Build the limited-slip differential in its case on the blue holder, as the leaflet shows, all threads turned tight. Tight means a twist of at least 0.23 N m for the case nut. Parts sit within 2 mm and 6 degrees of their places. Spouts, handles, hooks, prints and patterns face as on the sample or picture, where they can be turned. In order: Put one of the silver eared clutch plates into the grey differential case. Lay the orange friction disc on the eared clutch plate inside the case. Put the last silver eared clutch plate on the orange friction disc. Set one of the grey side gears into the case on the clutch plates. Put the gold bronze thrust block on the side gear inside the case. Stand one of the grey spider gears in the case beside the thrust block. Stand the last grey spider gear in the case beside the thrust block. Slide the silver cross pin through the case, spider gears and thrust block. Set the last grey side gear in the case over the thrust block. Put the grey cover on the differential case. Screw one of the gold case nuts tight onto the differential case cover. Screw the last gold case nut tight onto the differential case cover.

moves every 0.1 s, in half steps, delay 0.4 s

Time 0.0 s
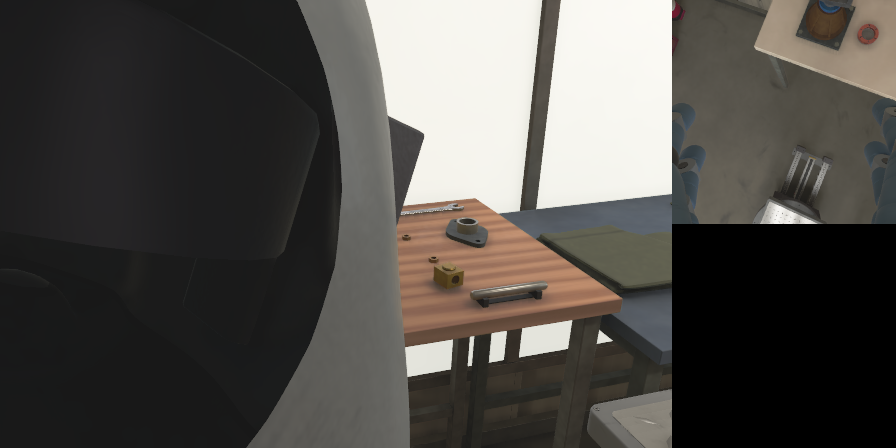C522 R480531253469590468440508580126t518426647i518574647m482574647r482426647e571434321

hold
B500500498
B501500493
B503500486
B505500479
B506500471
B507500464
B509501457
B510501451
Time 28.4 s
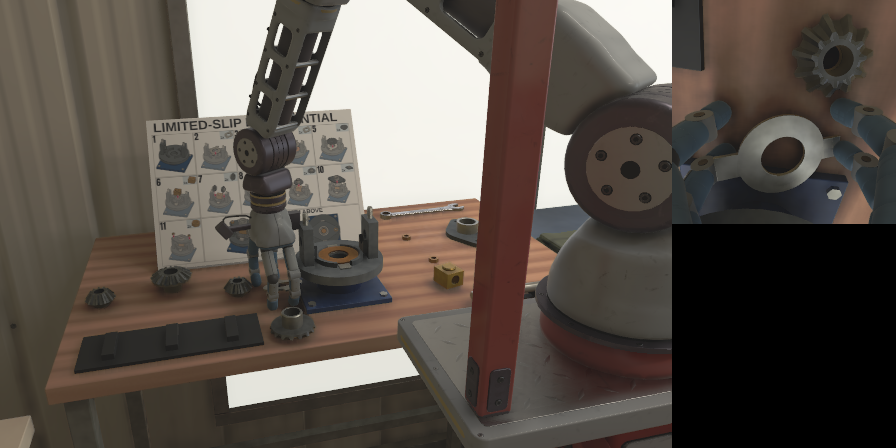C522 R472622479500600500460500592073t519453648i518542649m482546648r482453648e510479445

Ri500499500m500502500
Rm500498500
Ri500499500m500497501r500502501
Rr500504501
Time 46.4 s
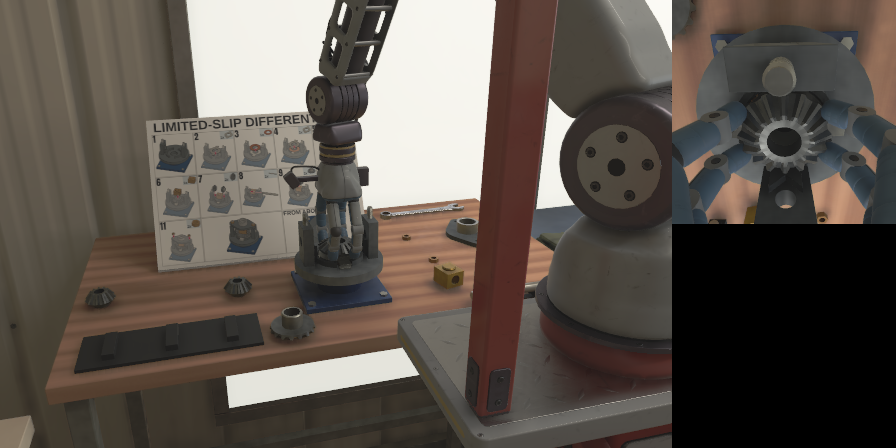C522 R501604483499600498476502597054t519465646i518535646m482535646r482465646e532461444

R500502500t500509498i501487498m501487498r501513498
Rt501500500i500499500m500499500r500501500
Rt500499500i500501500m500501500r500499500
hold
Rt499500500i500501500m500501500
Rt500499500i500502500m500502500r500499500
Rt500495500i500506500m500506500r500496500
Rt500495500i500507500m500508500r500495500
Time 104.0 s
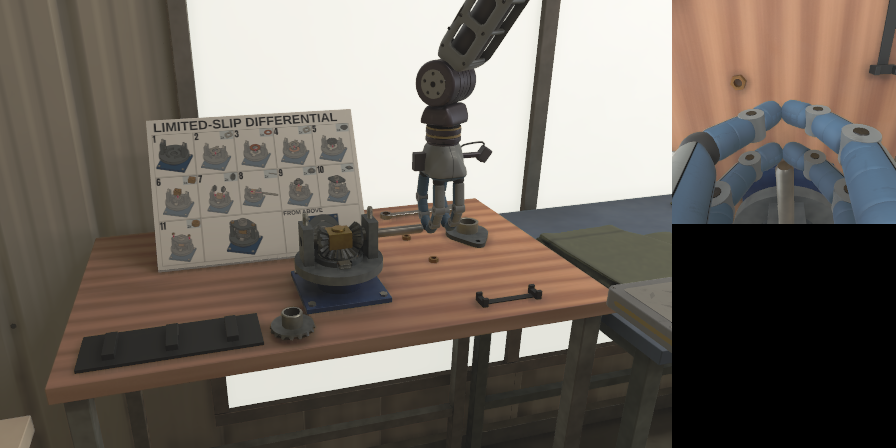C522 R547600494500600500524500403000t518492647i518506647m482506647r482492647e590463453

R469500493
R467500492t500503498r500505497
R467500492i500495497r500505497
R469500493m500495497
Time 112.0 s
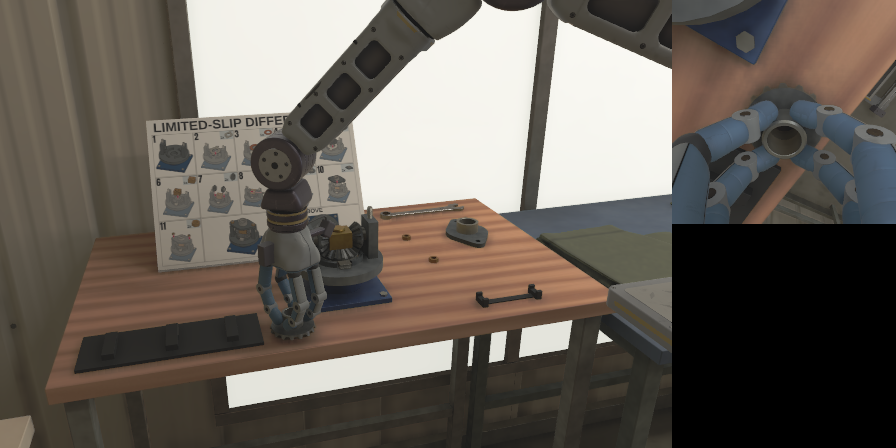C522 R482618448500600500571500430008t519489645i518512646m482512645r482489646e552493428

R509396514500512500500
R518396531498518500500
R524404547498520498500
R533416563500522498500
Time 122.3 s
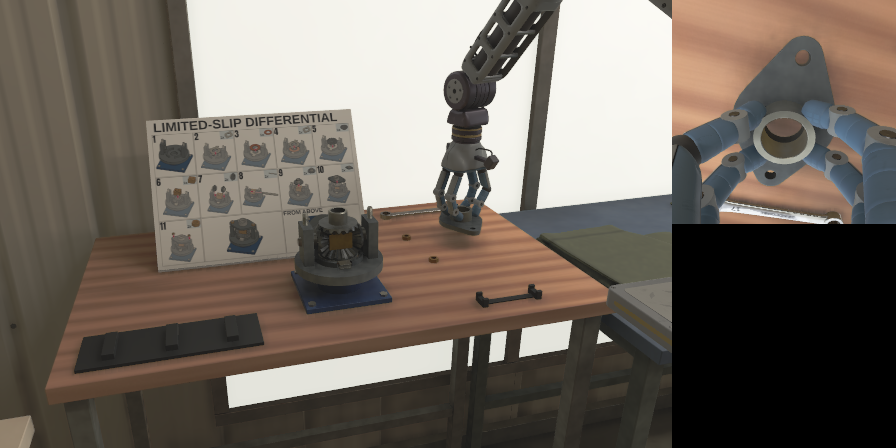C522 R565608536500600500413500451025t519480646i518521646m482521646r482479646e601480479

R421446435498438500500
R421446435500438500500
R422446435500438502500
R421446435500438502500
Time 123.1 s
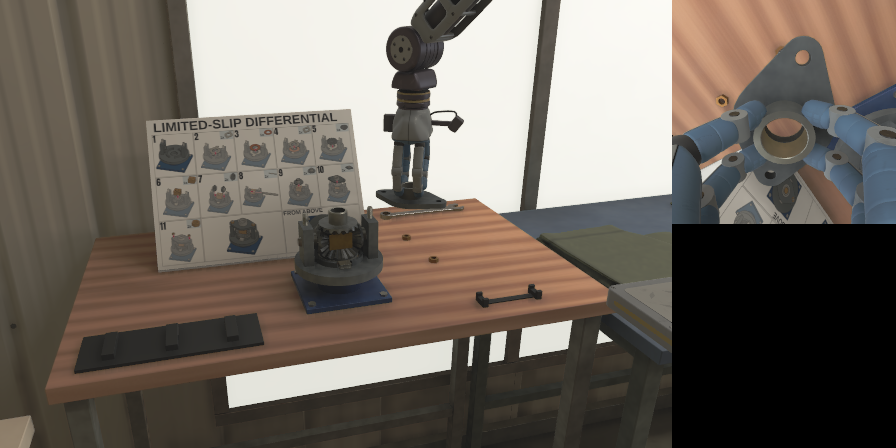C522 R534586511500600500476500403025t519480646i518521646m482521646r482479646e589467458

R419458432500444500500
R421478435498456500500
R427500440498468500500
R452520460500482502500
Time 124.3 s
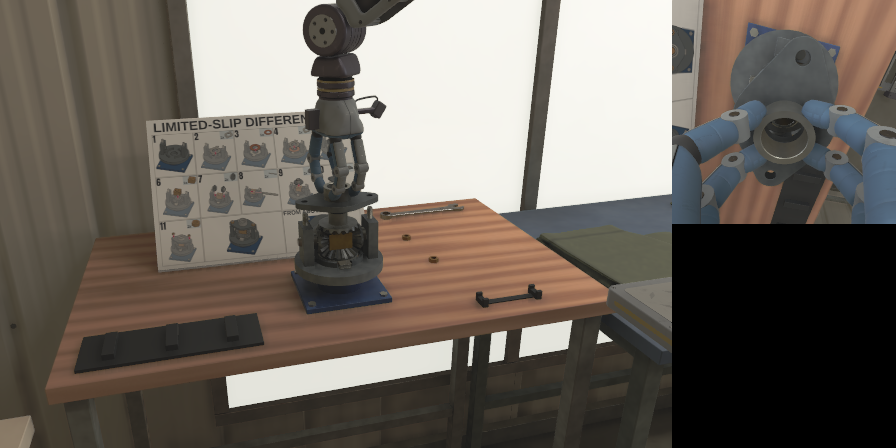C522 R501578483500600500548500412025t519480646i518521646m482521646r482479646e574470442

R500512500500498500500
R500518500
R500514500
R500514500
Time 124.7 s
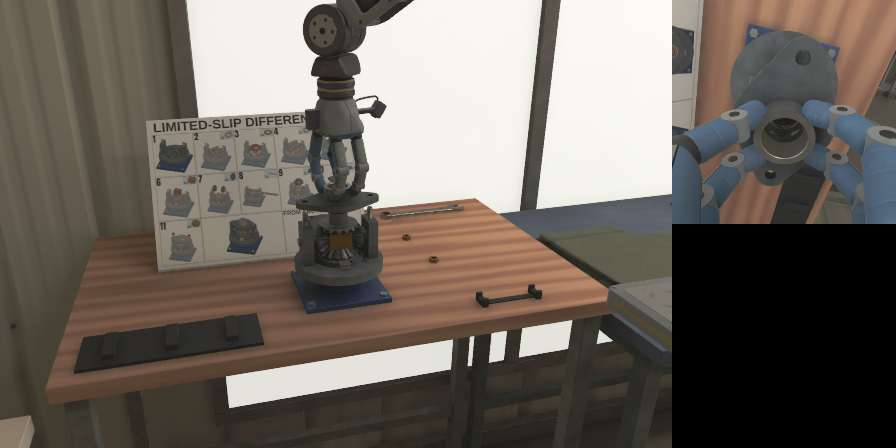C522 R501578483500600500548500412025t519480646i518521646m482521646r482479646e574470442

R500514500t499519492i501473488m501473488r501527488
R500516500
R500516500
hold
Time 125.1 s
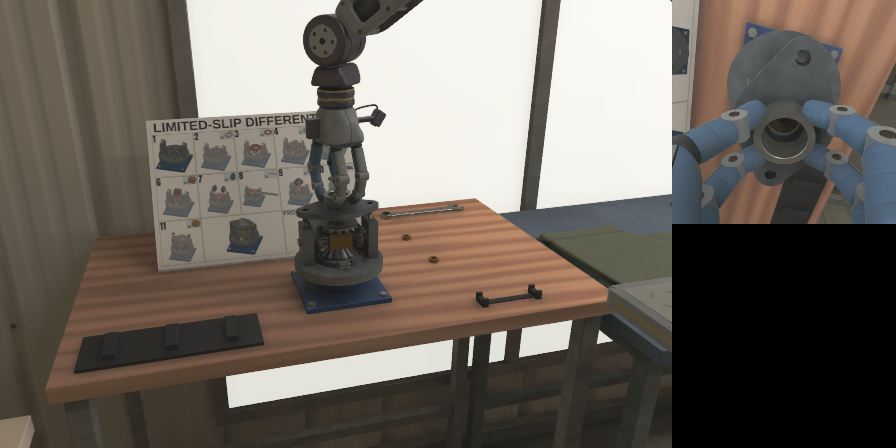C522 R501582483500600500549500413025t519480646i518521646m482521646r482479646e573471443

hold
hold
hold
R500500500t499515494i501479492m501479492r501521491
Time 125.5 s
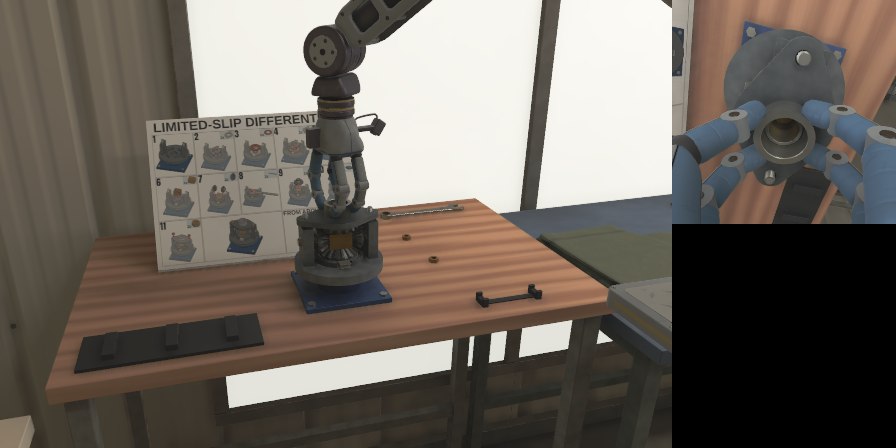C522 R501586483500600500549500413025t519480646i518521646m482521646r482479646e572473443

Rt500505499i500493498m500493498r500507498
Rt500499500i500501500m500501500r500499500
hold
Rt500499500
Ri500500499m500500499r500500499
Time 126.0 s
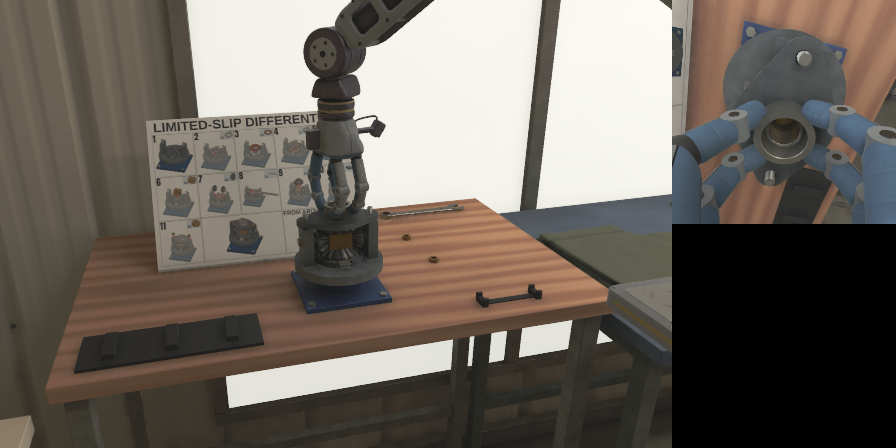C522 R501586483500600500549500413025t519480646i518521646m482521646r482479646e571473444

Rt500498500i500502500m500502500r500498500
Rt500492499i500507500m500507500r500493500
Rt499491499i500508500m500508500r500492500
Rt499494500i500506501m500506501r500494501
R500498500t499499500i500502500m500501500r500498500
R500488500
R500474500t500501500i500499500m500499500r500501500
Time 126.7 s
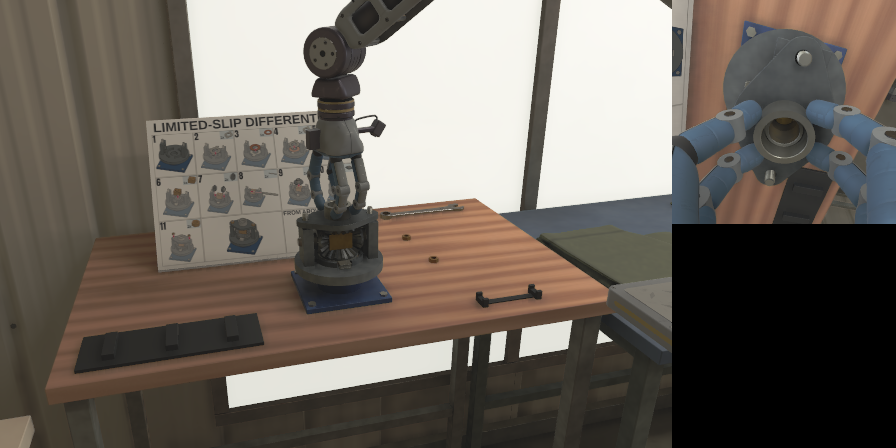C522 R501586483500600500549500413034t519475647i518525646m482526646r482475646e571473444

R500464500
R500464500
R500476500
R500490500
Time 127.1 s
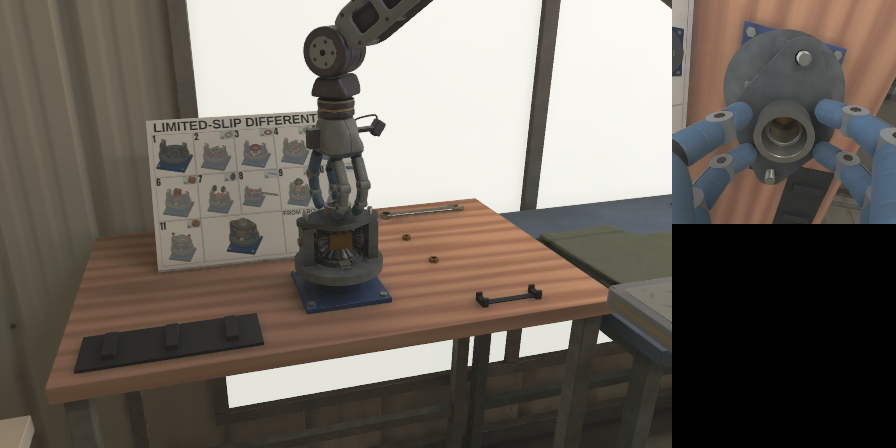C522 R501585483500600500549500413045t518470646i518531646m482530646r482470646e572473443

hold
hold
Rt500498501i500502501m500502501r500498501
Rt500487504i500512503m500512503r500487503
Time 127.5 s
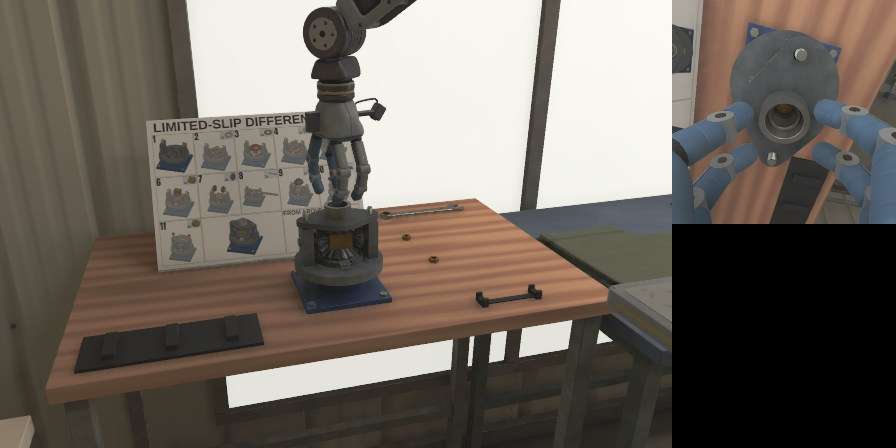C522 R501579483500600500549500413044t518470646i518530646m482530646r482470647e574470442

Rt500472504i500528503m500528503r500472503
Rt500465500i500537500m500537500r500464500
Rt500470497i500532497m500532497r500468497
hold
Rt500491498
hold
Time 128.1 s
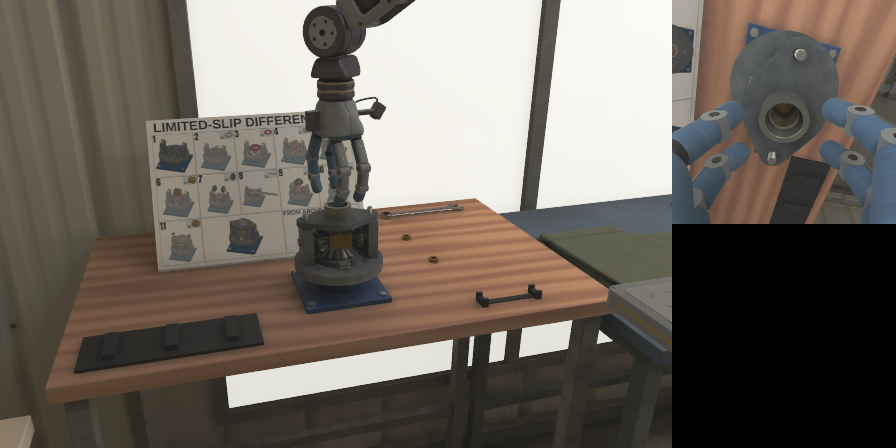C522 R501579483500600500549500413069t518457650i518542650m482542650r482458650e574470442

Rt500499500
R506496510500502500500t500509500i500497500m500497500r500503500
R517490524500504500500t500513500i500493500m500493500r500507500
R531480546500516500500i500490500m500490500r500509500
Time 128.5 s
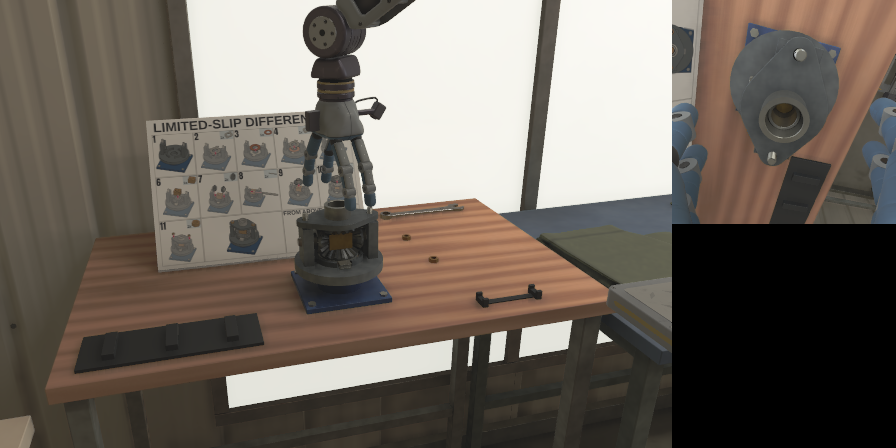C522 R501579483500600500549500413126t518427647i518573647m482573647r482427647e574470442

R543472565500534500500t500508499i500490499m500490499r500510499
R547470572500550500500t500506499i500490499m500490499r500510499
R546472568500560500500t500505500i500490500m500490500r500511500
R542476561500564500500t500505500i500489500m500489500r500511500
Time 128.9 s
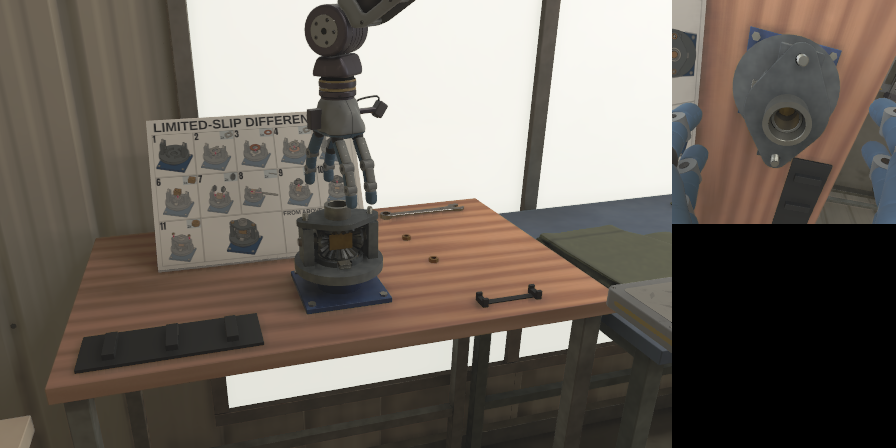C522 R502578485500600500547500412120t518434647i518570647m482570647r482430647e575470443

R540476560500566500500t500505500i500488500m500489500r500511500
R538476558500568498500t500506500i500488498m500488498r500511498
R538476558500568498500t500507500i500488493m500488493r500511494
R539478556500566500500t500508500i500489489m500488489r500512489
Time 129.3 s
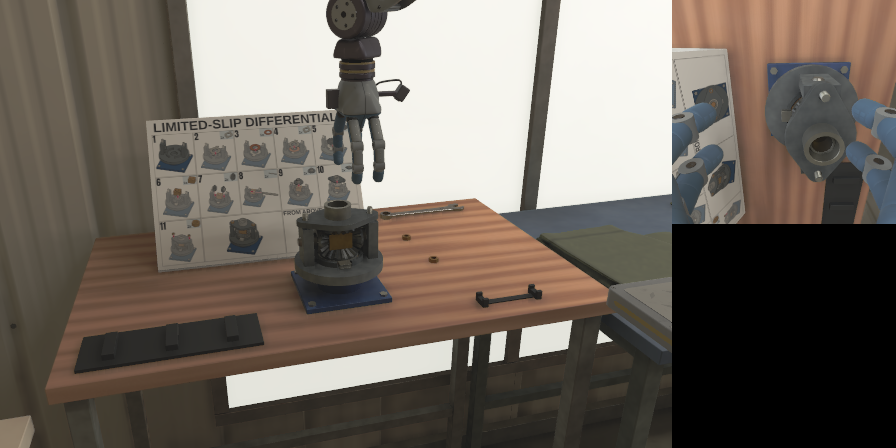C522 R511572498500600499519499402098t518443647i518557646m482557646r482443646e580468449

R538478558500566500500t500508497i500489486m500489486r500511486
R536478557500566500500t500509493i500490490m500490490r500510489
R538482558500566500500t500509490i500490495m500490495r500510494
R540486558502566500500t500509488i500491499m500491499r500510499
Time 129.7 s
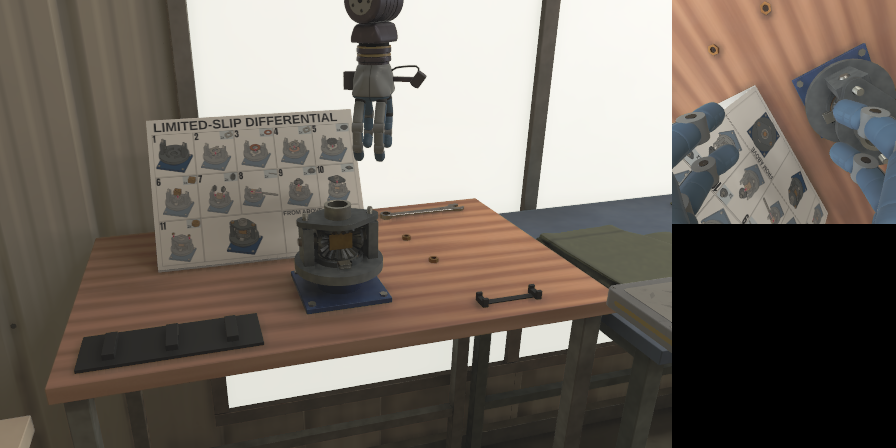C522 R519567510500600499472500404076t518450647i518542644m482542644r482457645e585467454

R540492558500568500500t500509491i500495500m500495500r500505500
R538504558500568500500t500509494i500496500m500496500r500504500
R538518558500566500500t500508498
R534534551500566500500t500508499
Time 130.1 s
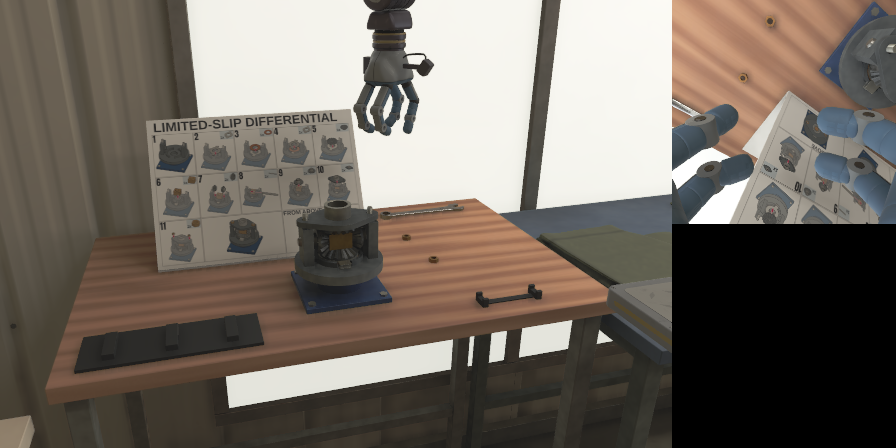C522 R526563522500600499432499427051t518462640i518529631m482529631r482471631e589468459

R529548544500566500500t500500499i500496499m500496499r500505499
R522560532500568500500t500500499i500499500m500499500r500501500
R516572522500566498500
R509586514500560500500t500503500i500502500m500502500
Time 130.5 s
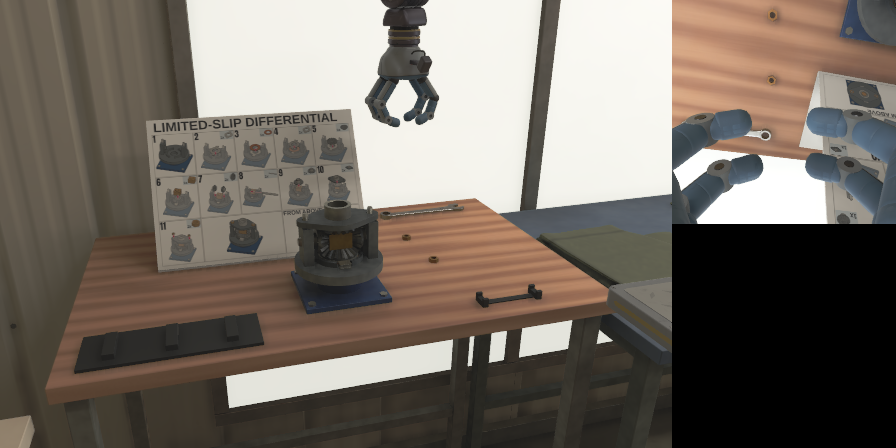C522 R534563534500600499406499466034t518473631i518523631m482523631r482477631e592470465

R505600507502550500500
R503610503502534500500i500501500m500501500
R500614500500516500500
R500612500
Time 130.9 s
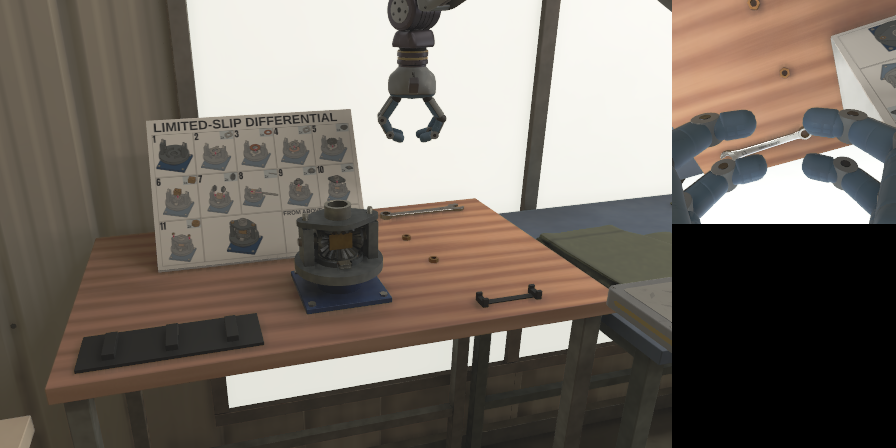C522 R539575541500600499401500512030t518475630i518521630m482521631r482479630e592477471

R500606502
R500588500
R500568500
R500540500
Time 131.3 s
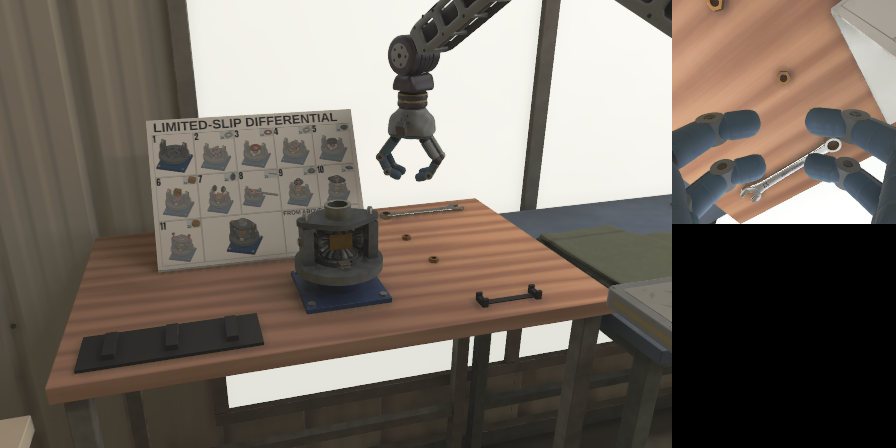C522 R540596542500600499407500537028t518477630i518522630m482522630r482479631e589486476

R500518500
R500502500
hold
hold
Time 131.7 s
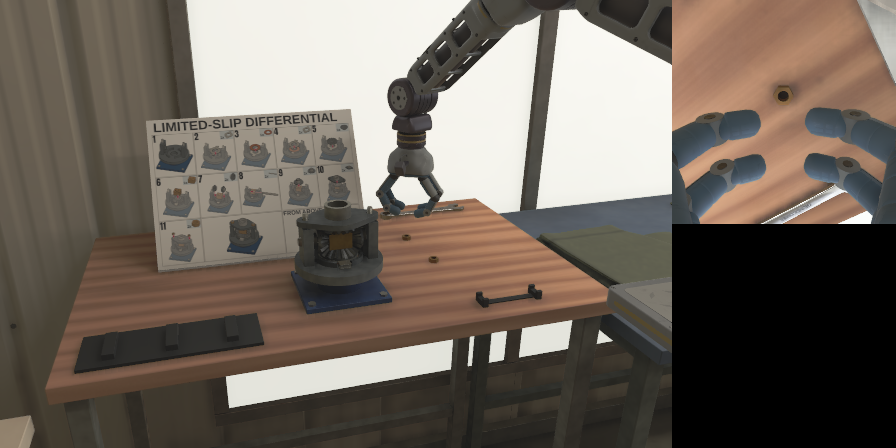C522 R540615542500600499407500537028t518477630i518522630m482522630r482478631e586496480

R503506497500514500500
R508512494500528500500
R510518492500544500500
R508520494500556500500
R505524495500560500500
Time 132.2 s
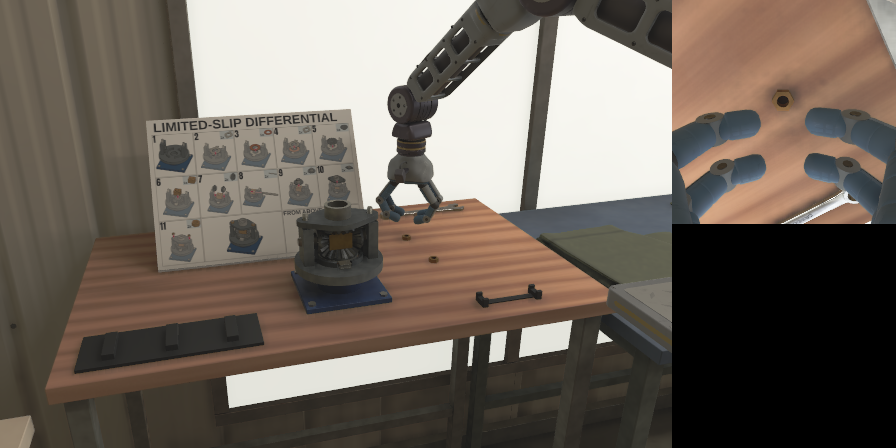C522 R540617542500600499407500537028t518477630i518522630m482522630r482478631e586498481

R503526497500556500500
R502530498500538500500
R500532500500518500500
R500522500
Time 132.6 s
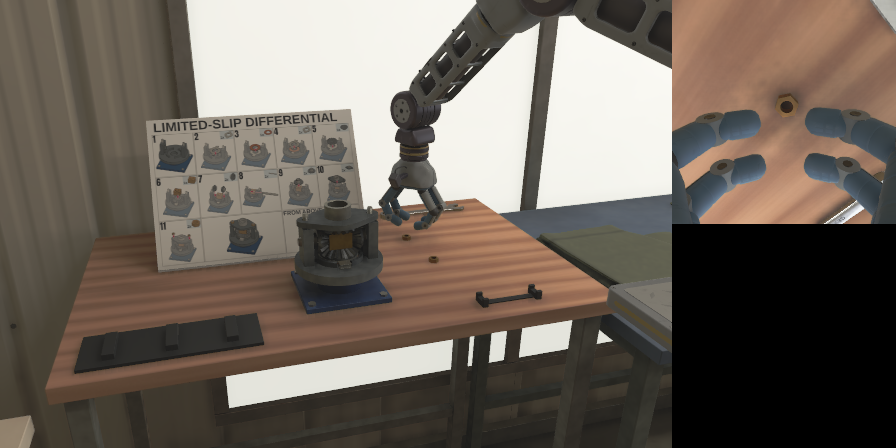C522 R542620540500600499421500561028t518477630i518522630m482522630r482478631e586498481

hold
hold
hold
Rt500504500i500497500m500497500r500503500
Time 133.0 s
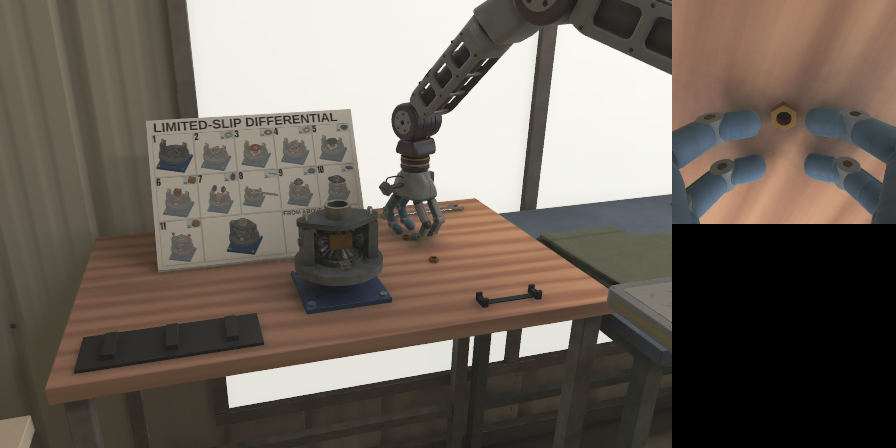C522 R542626540500600499441500580028t518477630i518522630m482522630r482478631e585501482

Rt500505500i500495500m500495500r500505500
hold
Rt500503500i500495500m500495500r500505500
Rt500502500i500495500m500495500r500505500
Rt500502500i500495500m500495500
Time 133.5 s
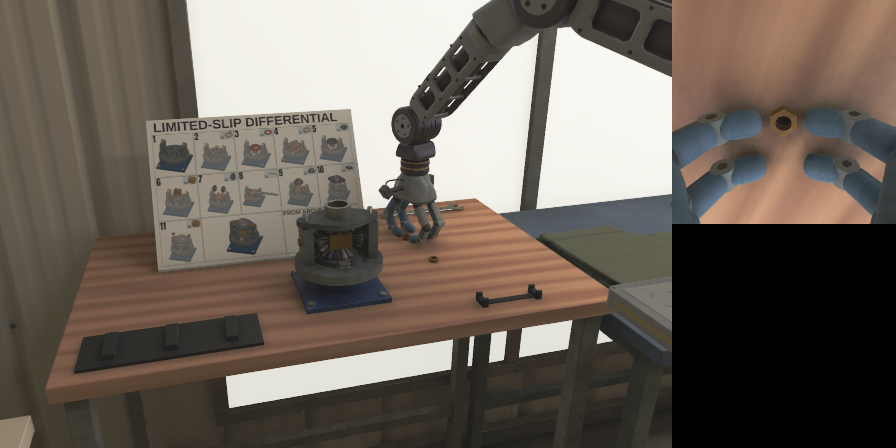C522 R542627540500600499441500580025t518479630i518521630m482521630r482480630e585502483

Rt500503500
Rt500499500i500499500m500499500
Rt500501499i500496498m500497498r500503498
Rt500503498i500494497m500496497r500505497
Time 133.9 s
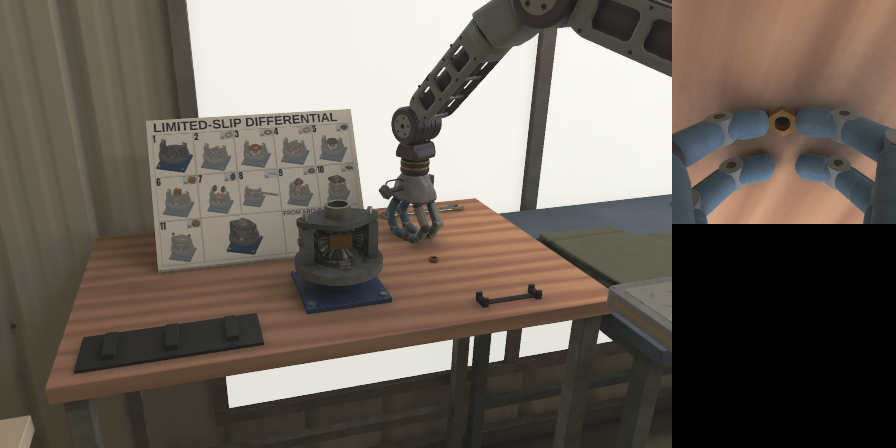C522 R542627540500600499441500580016t518483630i518515630m482515630r482486630e585502483

hold
Rt500505499i500494498m500496499r500505499
hold
Rt500505498i500493497
hold
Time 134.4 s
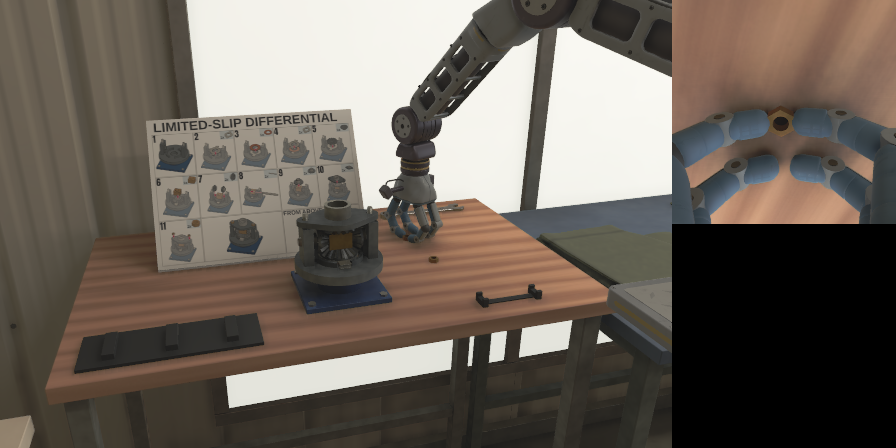C522 R542627540500600499441500580013t518483630i518513630m482511629r482489629e585502483

R500500500t500503498i500494497r500499500
R500492500t500503499i500495498m500501501
R500484500t500502499i500496499m500502501r500498501
R498474500i500497499r500498501
R497466495t500502499m500502501
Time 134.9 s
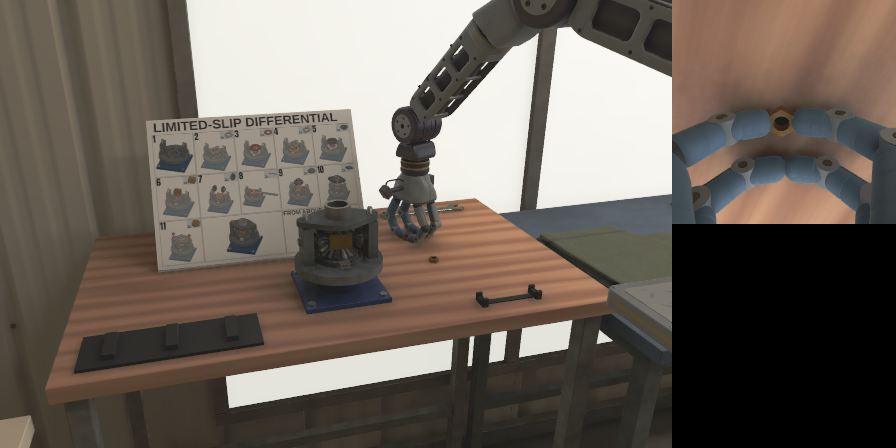C522 R542627540500600499441500580012t518485630i518513630m482508628r482493628e585502483

R491448484500496500500r500498501
R484432470500492500500
R474422451500486500500
R468422435500480500500
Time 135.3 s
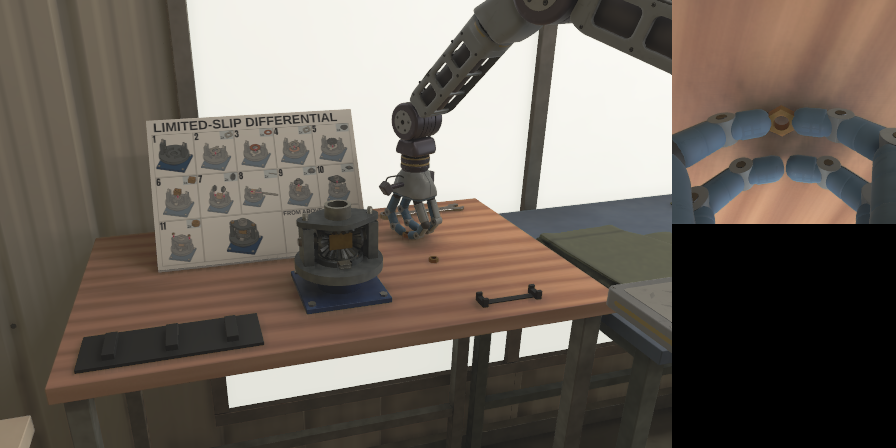C522 R542624540500600499441500580013t518484631i518513631m482509629r482492629e585500482

R462428424500476500500i500496498r500501500
R459436417500476498500
R456442414498476498500m500499500
R454444412498476500500
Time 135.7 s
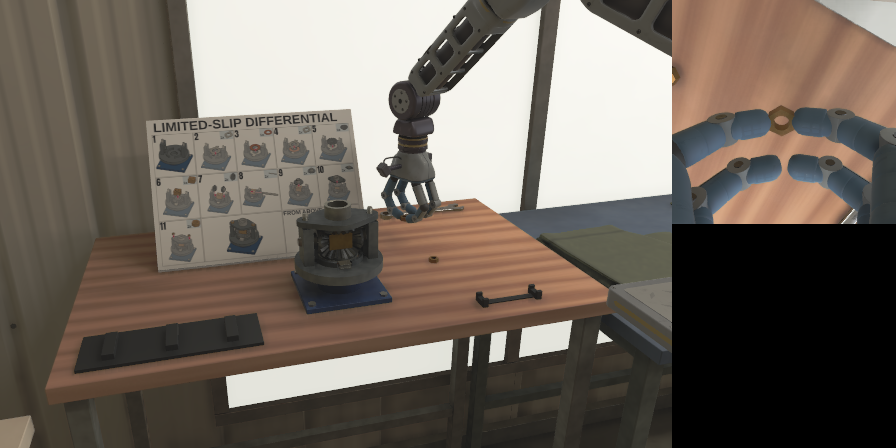C522 R539612534500600500437500577013t518484631i518513631m482510629r482490630e586490476

R456448412498476500500
R457450410500478500500
R456456412500480500500
R459464419500484500500
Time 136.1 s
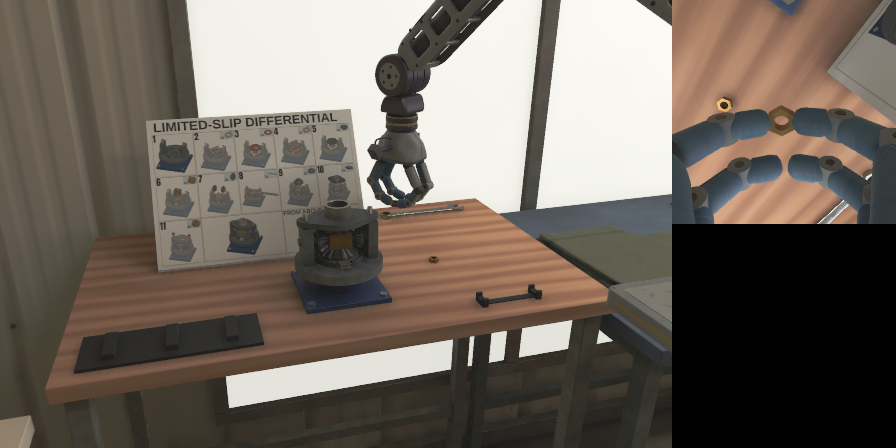C522 R531598518500600500424500566013t518484631i518513631m482510630r482491629e584477464

R467484437m500501500
R477498458498496500500
R490506479i500497498r500499500
hold
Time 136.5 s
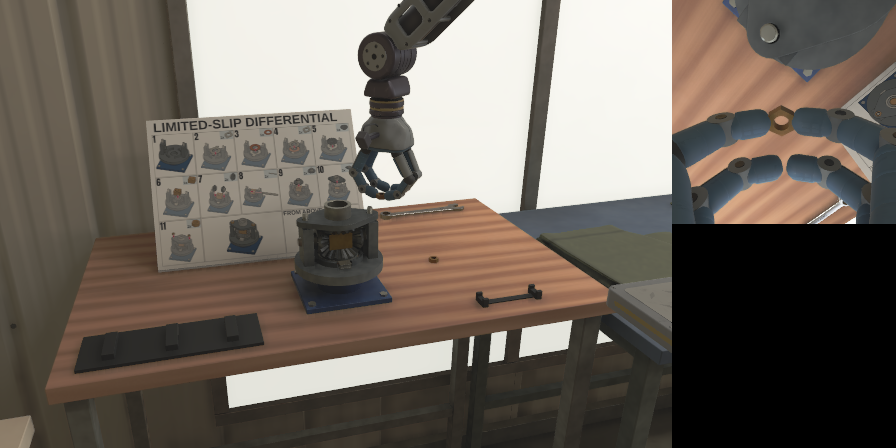C522 R522588500500600500415500553013t518484631i518513631m482509629r482491629e582469452

R500502500
Ri500496498m500499499r500501499
R500500500t500503498i500495498m500498499r500502499
R500504500t500504498
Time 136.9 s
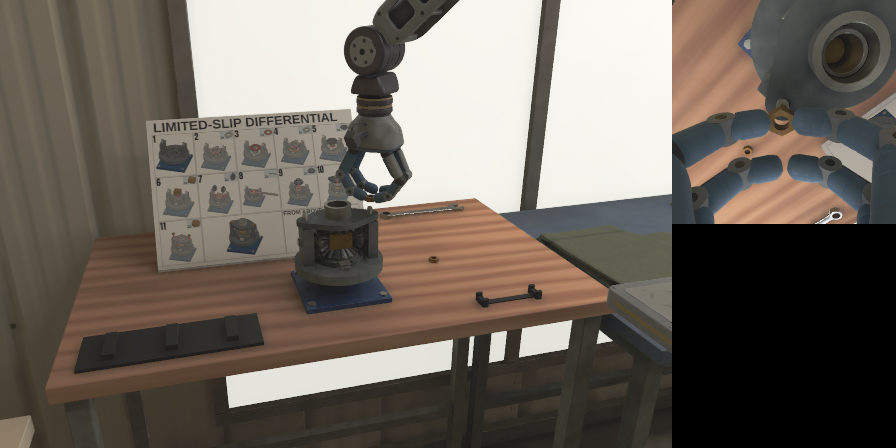C522 R517586490501600500413501549013t518484631i518513631m482510629r482491629e580467447

R498514500t500505498i500494497m500498499r500503499
R496520499i500494498
R496520499t500504499m500499500r500501500
R500512500500508502500t500503499i500495498m500500501r500499501
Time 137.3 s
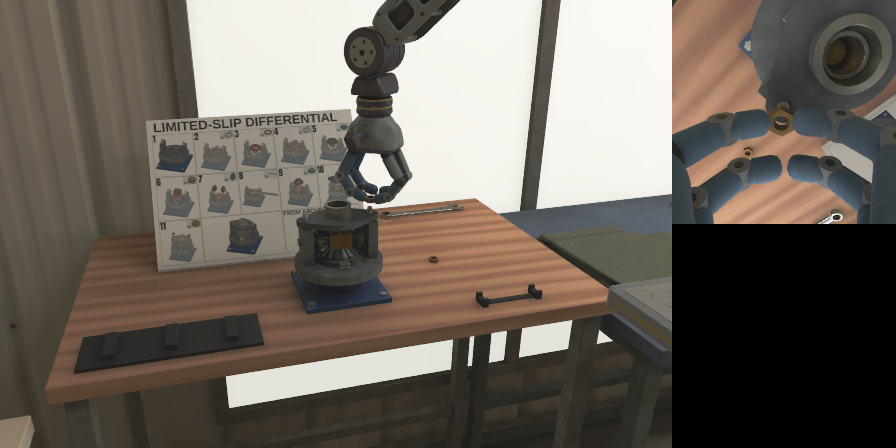C522 R517587490500600500413501549013t518484631i518513631m482509629r482491629e580467447

R502506500500518502500t500502499i500495498m500501501
R505500497500542500500i500497499r500498501
R508502494500570498500m500502501
R509502490500594500500r500498501
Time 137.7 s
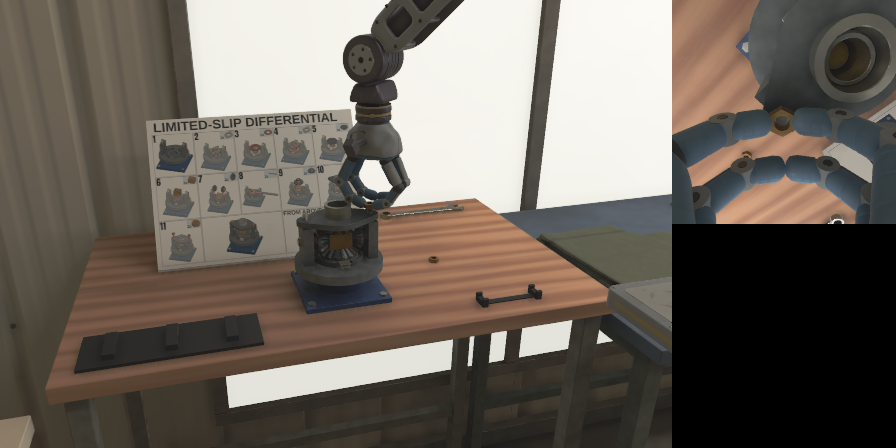C522 R517590490501600499413501549012t518485631i518514631m482508628r482493628e578469448

R509502488500606500500t500502499
R507500487500602500500i500498499
R503502486500586500500m500501500
R502502490500560500500
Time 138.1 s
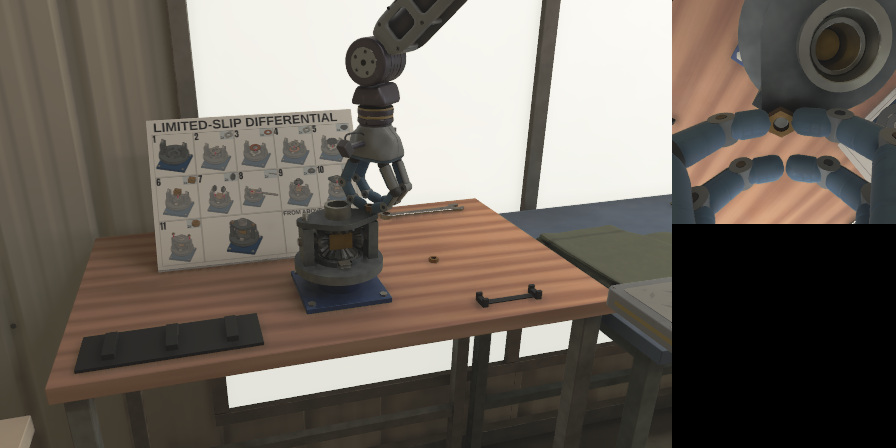C522 R518590490500600499430501571013t518484631i518513631m482509629r482491629e579468448

R501502496500530500500i500497499
Rt500503499i500496499m500499500r500501500
R500500500i500495498m500498499r500502499
hold
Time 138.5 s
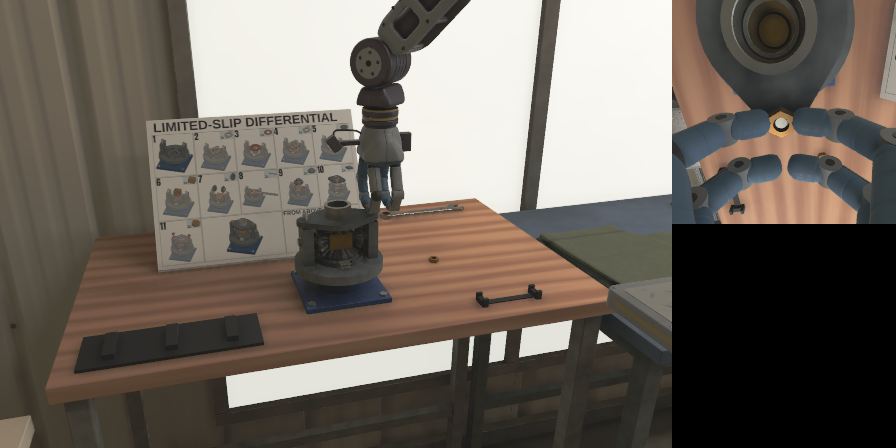C522 R519590487500600499490501599013t518484631i518514631m482510630r482490630e580467446

Ri500496498r500501499
R501500506t500501499i500499499m500501500r500499500
R499500512t500499500i500501500
R486500507m500502501r500498501
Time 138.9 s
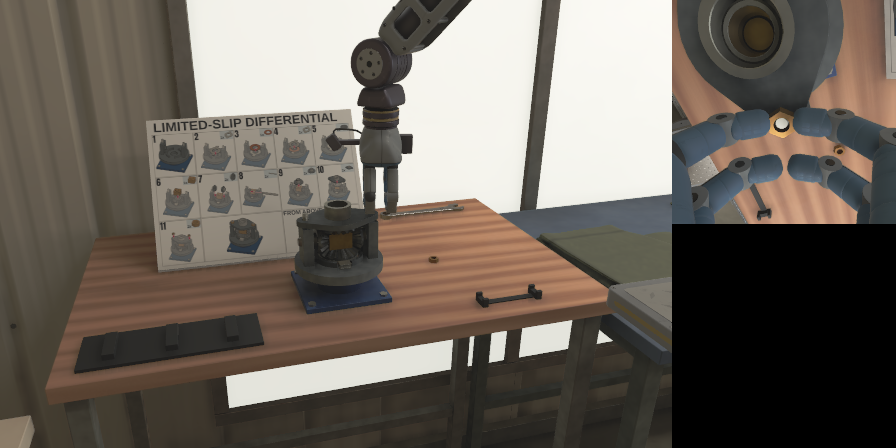C522 R519590487500600499503501600013t518484631i518513631m482509629r482492629e580467446

R476502499500498500500t500501500i500502501m500502501r500498501
R482502490t500501499i500502500m500503500r500497500
R502500482500498498500i500502500m500503500r500497500
R524498485500498500500t500501499m500504500r500495500
R537500492500496500500t500502500m500503501r500496501
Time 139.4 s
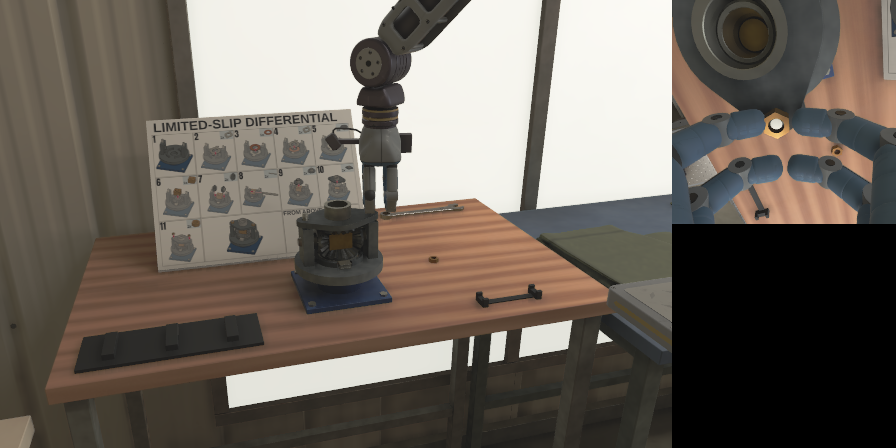C522 R518590488500600499503501600017t518481632i518514631m482510629r482491629e579467447

R538502505i500498499
R522500511500498500500i500495498
R496500518500498500500i500495498
R476500517500496500500i500498500
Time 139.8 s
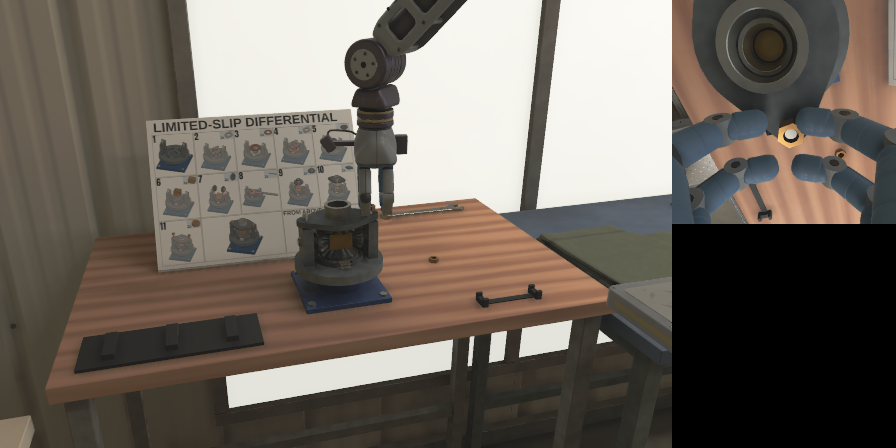C522 R517590485500600500501500600019t518482631i518517631m482513630r482487630e579467445

R463502508
R462500497i500501500
R480502489500498500500t501504498
R504500482
